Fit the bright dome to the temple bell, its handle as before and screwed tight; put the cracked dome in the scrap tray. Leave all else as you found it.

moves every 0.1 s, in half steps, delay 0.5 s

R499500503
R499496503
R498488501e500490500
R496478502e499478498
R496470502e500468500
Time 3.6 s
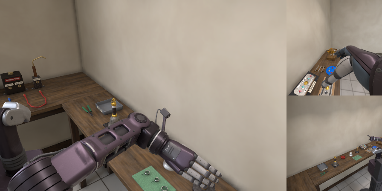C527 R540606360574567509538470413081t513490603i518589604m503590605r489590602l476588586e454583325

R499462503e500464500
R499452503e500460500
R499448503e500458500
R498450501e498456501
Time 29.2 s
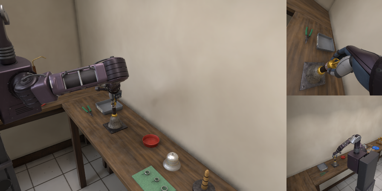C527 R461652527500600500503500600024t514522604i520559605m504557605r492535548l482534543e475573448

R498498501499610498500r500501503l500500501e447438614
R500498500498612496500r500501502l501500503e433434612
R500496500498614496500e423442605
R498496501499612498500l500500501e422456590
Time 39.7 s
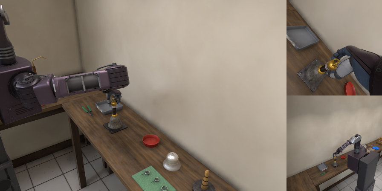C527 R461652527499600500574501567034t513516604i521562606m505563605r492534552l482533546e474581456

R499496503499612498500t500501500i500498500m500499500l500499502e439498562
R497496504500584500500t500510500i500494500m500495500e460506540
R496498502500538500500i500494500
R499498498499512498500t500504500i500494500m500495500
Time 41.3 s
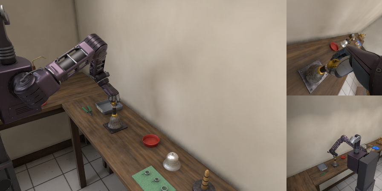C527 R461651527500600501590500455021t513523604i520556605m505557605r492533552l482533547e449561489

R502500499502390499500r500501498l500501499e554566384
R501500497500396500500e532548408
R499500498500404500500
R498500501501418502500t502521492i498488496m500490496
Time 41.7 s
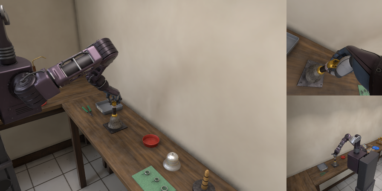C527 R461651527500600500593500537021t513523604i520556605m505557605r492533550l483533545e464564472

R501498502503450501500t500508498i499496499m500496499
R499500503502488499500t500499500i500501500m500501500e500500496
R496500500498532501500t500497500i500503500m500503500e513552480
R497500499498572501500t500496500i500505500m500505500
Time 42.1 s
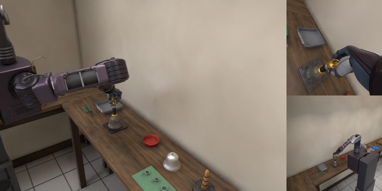C527 R461651527500600499537501593021t513523604i520556605m505557605r492534548l482534544e475576450

R502500499502596499500t501494500i500505500m500506500r500500502l500498502
R499498503501606497500t500496500i500503500r500499505l500499505e493524553
R497498504500610500500t500498500m501500500r500500504l500499504e482496580
R497498504500608500500r500500502e466464602
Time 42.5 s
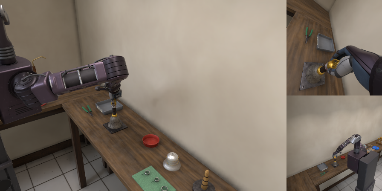C527 R461651527500600500500500600023t512522604i520557605m505557605r492534548l482534543e475573448

R498498501499610498500m500498500r500500502l500500501e449440613
R497498499498610496500l500500501e432432614
R500498500498612496500l500500501e423440605
R500498500499612498500r500500502l501500501e423458592
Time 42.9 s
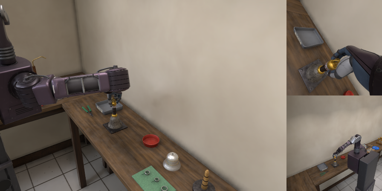C527 R461651526500600500560500580034t513516604i520562605m505564605r492534550l482533546e476583451

R499496498500612500500l501500502e427472577
R497496499500610500500t500501500i500499500m500499500e430482566
R496496502500582500500t500510500i500495500m500496500e448494548
R497496504500540500500m500496500
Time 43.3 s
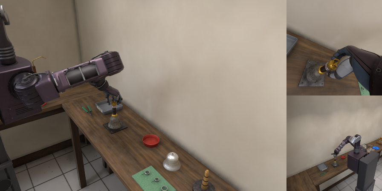C527 R461652527499600500599501512034t513516604i520562605m505562605r492534553l482533548e466573473

Rt500504500i500495500m500496500
Ri500499500m500499500
Rt501512496i499494498m500495498r500500499l500500499
Rt503524492i498490497m500491496r500500497l500500498
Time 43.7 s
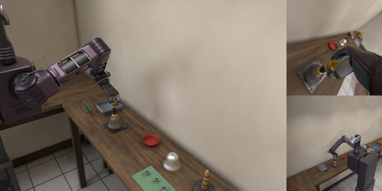C527 R461652526500600501576500434034t513516604i520562605m505562605r492533555l482533550e451566490

Rt504530488i498486496m500487495
R497498499500492500500t503528489i498486496l501500498
R497498499499454498500i498485496m499486495r500500498l501500498
R499498498499414498500t501520493i499489497m499490497r500500498e513472476
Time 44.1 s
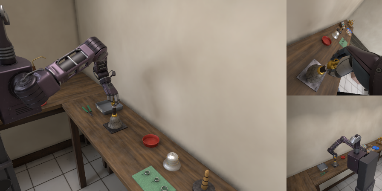C527 R461651527500600501563500422025t512520605i520558606m505558605r492534555l482533550e448566493

R498498496500394500500t501519493i499490497m500491497r500500498l500500498e532476457
R499500498501390502500t502523492i499489497m500490496r500500498l500500498e553490440
R497500499500390500500t502526490i498487496m500488495r500500498e571512422
R498500501500392500500t502528489i498486496m500487495r499501498l500500498e568516417
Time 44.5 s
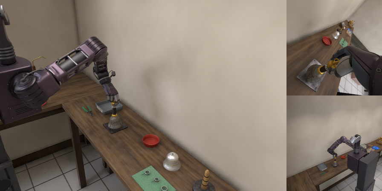C527 R461651527500600500564500424021t513524604i520557605m505558605r492533553l482533548e448566492

R497500499500390500500e570530403
R497500499500390500500t502528488l500501499e572554388
R499500498500390500500r500501499l500501499e564568381
R502500499500390500500e546560390
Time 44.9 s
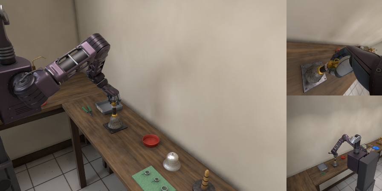C527 R461651527500600500599500486022t513523604i520557605m505558605r492533550l483533546e454561484

R502502499500398500500
R497502499501404502500t502526490i498487496r500501499
R499500503501432502500t501513496i499493498m500494498e490462503
R502500504503468501500t500499500i500501500m500500501r500499500
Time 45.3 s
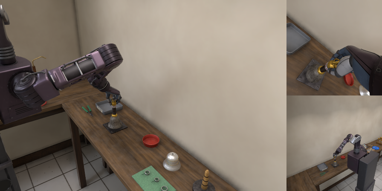C527 R460651527500600500578500562021t513524604i520557605m505558605r492534548l482533544e469568464

R498502501500516500500t500498500i500503500m500502500r500499501e512534483
R497502499498562501500t500497500i500504500m500504500e520574477
R502500499500592500500t500495500i500505500m500505500r500500502l500500501
R501496502502606499500t500495500i500503500m500505500l500499503
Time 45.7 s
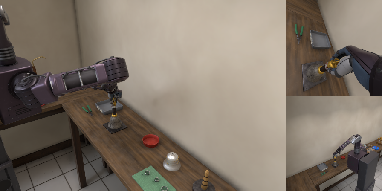C527 R460651526500600499512501599021t513524604i521557605m505558605r492535547l482534543e474572449

R497496504501610497500t500497500m500501500r500499505e487504569
R497500504499610498500i499500500m500499500r500499503l500499504e469462598
R496500502499612498500m500498500e450438614
R498498501499610498500r500500502l501500503e434434614
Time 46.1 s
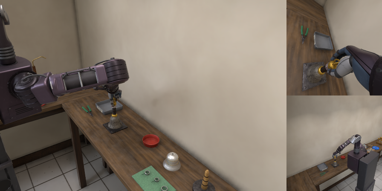C527 R460652527500600499518501598027t513521604i521560605m505560605r492534548l482534543e476577447

R500498500499610498500e423438605
R499498498497612499500e417452597
R499496498499612498500r500500502l500500501e424470580
R498494501499612498500e436492565
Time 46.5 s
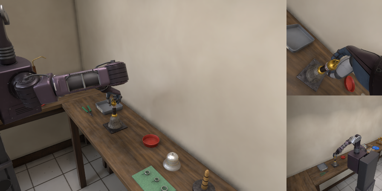C527 R461651527499600500583501555034t512516604i520563605m505563605r492533552l482533547e473579460

R498496501499594498500t500509500i500491500m500495500e451504549
R496498502500552500500t500505500i500490500
R498496501500518500500t500504500i500495500m500495500
R499498498500504500500t500499500i500500499m500495500e494498505
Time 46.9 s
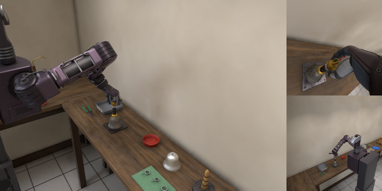C527 R461652527499600500597501477034t513516604i520563605m505562605r492533554l482533549e458567482

R497498499500502500500t501504499i500496499m500498499
R496498502500502500500t502516496i499490498m500495498r500501498l500500498
R498498501500486500500t503523493i498487497m500492496r500500497
R500498500500446500500l501500498e512484483
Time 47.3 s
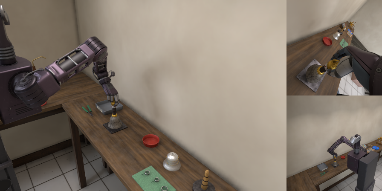C527 R461651527500600500564500423025t512521605i520558606m505559605r492533555l482533550e448566492

R499498498502412499500i498487496m499491497r500500498l501500498
R496498497500396500500t502522493i498486496m499491497r500500498e529472459
R496498497500394500500t502524491i498484495m500489496r500500498l500500498e548492445
R498500501500394500500t502527489i498483494m500489495r500500498l500500498e566510427
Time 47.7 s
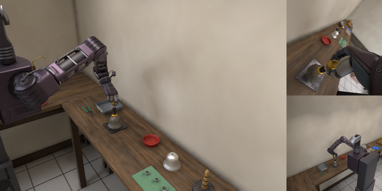C527 R461651527500600500561500421023t512521604i520556606m505556605r492534555l482533550e447566493

R498500501500394500500t502528489i497482494m500488495r500500498e567518420
R496500502500394500500r500500498l500500498e574536403
R496500502501396502500t501528489e574558389
R497500499501396502500e564570383
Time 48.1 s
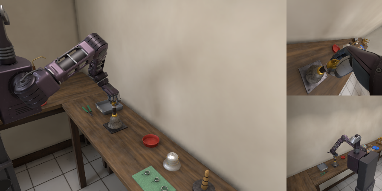C527 R461651527500600500594500466021t514522604i520556606m504555605r492534552l483533547e451561487

R499500498502410499500t500518494i499489497m500493497e543560403
R500500500502450499500t501503500i500498500m500499500
R498500501500500500500t501498500i500502500m500502500l500500501
R496500502500552500500t500496500i499504500m500504500
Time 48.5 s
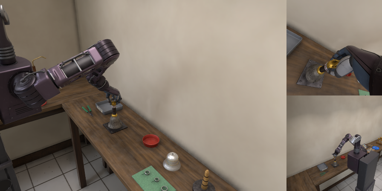C527 R461651527500600499590500544021t514522604i520556606m505555605r492533549l482533545e465565470

R496500502500590500500t500495500i499506500m500506500r500500501l500500501
R498500501500602500500i500505499m501506500r500500503l500500502e467482590
R498500501500604500500t500498500i500502499m501503500l500500503e447448605
R498498501499604498500t499500500l500499502e430436606
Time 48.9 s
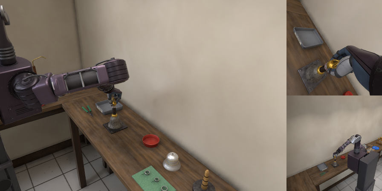C527 R461651527500600500549500587022t513522604i520557606m504556605r492533549l482533544e475576452

R500498500499604498500m500499500r499501503l500500501e423444597
R500496500499606498500l500500501e426464584
R500496500499606498500r500501503l501500501e435484571
R498496501499606498500r500500502l501500501e448504557
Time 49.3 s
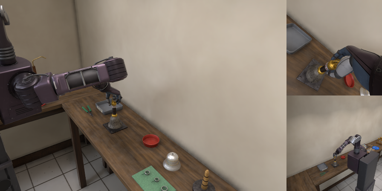C527 R461651527499600500587501549033t513517605i519563606m505562605r492533550l482533545e471576463

R496496502499588498500i501499500l500500501e459508543
R496498500500548500500l500500501
R497498499500516500500l500500501
hold
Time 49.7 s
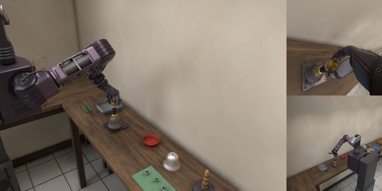C527 R461651527499600500597501475034t513516605i519563605m505562605r491534553l482533548e457565483

hold
hold
R497500499500498500500t500504500i500497500m500497500
R497500499500496500500t500506500i500495500m500495500
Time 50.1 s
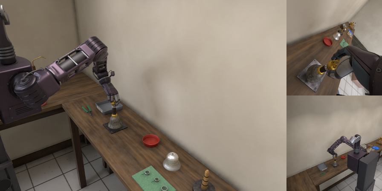C527 R461651527500600500565500424033t512516605i520562605m505562605r492534555l482532549e448566492

R497500499500496500500m500495500
R497498499500496500500t500505500i500495500m500495500
R499498498500496500500t500501500i499500500m500499500
R498500501500490500500t501509497i499497499m500497498r500500499
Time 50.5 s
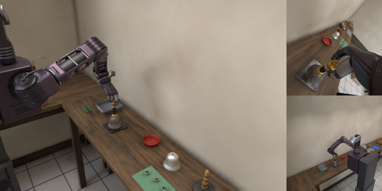C527 R461651527500600500564500423033t512517605i520562605m505562605r492534555l482532550e448566492

R498500501500464500500t501516495i499494498m500494497r500500497l500501498
R497498499499436498500t501520494i499491498m500491497l501500498
R499498498502424499500l501500498e513474473
R499498498500420500500r500500498l501500498e530484461
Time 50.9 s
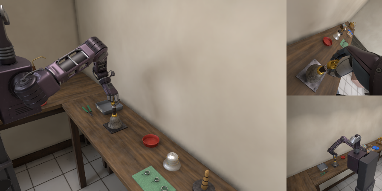C527 R461651527500600500566500425024t513520605i521557605m505557606r492534555l482532550e448566492

R497498499500420500500i499491497r500500498e545498451
R497500499500418500500r500500498l500500498e559514439
R498500501500420500500e555516437
R498498501500420500500r500500498l500500498e550516435
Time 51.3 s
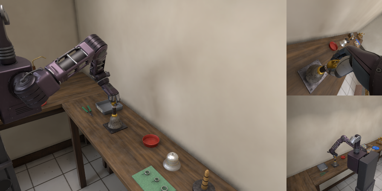C527 R461651527500600500587500451022t513523604i520557605m505557605r492534553l482533548e449563491

R498498501500420500500e556530423
R497500499502422499500e560550410
R497500499503420501500r500501498l500501499e552560407
R500500500500420500500e539548413
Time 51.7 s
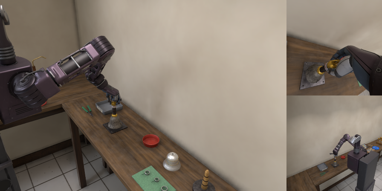C527 R461651527500600500600500509022t513523604i520557605m505557605r492534551l482533546e458562480

R500498500500420500500e524532428
R498500501500420500500e514516444
R496500500500420500500e509512460
R498500501500424500500e504500476
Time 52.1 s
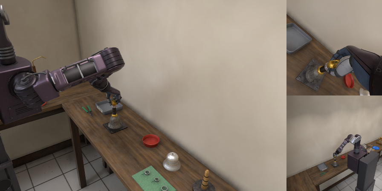C527 R461651527500600500577500564022t513523604i520557605m505557605r492534549l482533544e469569464

R499498503500452500500
hold
R496496502
R497494499
